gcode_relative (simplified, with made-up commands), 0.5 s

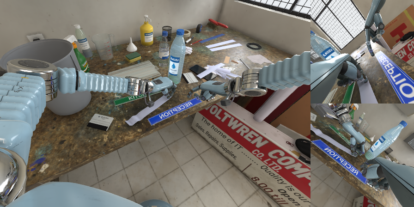R 568 -62 964, -11 -12 -99, 68 72 -16, 0, tips 35 119 86, 32 166 127, 6 62 69, -9 58 63, -21 58 57. L 606 101 929, 15 -11 -98, -79 58 -19, 0, tips 19 -79 127, 18 -98 127, 6 -71 76, -9 -63 70, -20 -60 62. Head 17 49. Camera 101 23 1435, 63 20 -75, 30 -96 0

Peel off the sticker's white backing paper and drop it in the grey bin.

T1 G91 G1 X-0.1 Y0.2 Z0.0
T2 G91 G1 X-0.5 Y-1.1 Z0.6 A-2.9 B-3.9 C0.1 S0.3
